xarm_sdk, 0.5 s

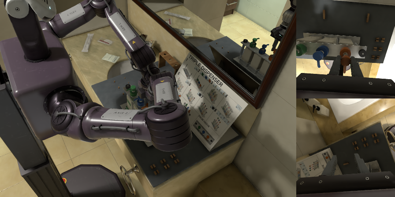R 440 -273 229, 24 -20 -95, -90 31 -29, 46. L 416 -73 224, 0 0 -100, -1 -100 0, 24. Base. Camera 31 -716 1080, 35 58 -73, 87 -50 1
right.set_servo_cartesian([439.7, -272.7, 229.2, -163.1, -5.9, -111.0])
right.set_gripper_position(352)
left.set_servo_cartesian([415.6, -73.3, 224.4, 179.7, 0.1, -0.7])
left.set_gripper_position(186)
base.move(0.0, 0.0, 0.0)

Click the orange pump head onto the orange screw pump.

right.set_servo_cartesian([439.5, -273.0, 229.1, -163.1, -5.9, -111.0])
left.set_servo_cartesian([415.6, -73.0, 215.1, 179.8, 0.0, -0.7])
left.set_gripper_position(0)
base.move(0.1, 0.1, 0.0)
